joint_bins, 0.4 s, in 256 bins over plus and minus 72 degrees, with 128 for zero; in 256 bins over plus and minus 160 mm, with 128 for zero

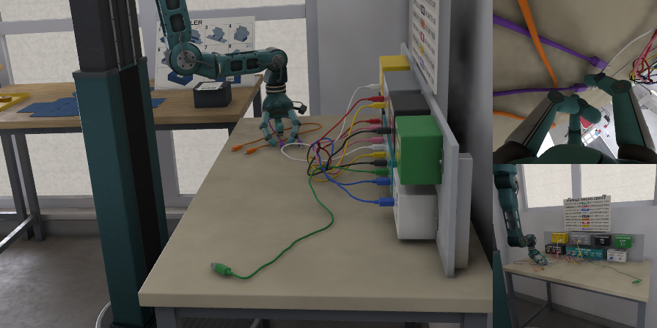R joints -36 -1 91 0 -90 104, 349 83 9, 24 -60 -77, 28 -71 64, 37, tips 0 29 106, 22 13 152, -22 13 152. Torso joints 775. Base. Camera 868 -1564 554, -34 88 -33, 94 33 -7

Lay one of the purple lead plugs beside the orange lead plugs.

128 128 128 128 128 128 12 128 128 128 110 117 120 147 117 121 128 128 128 128
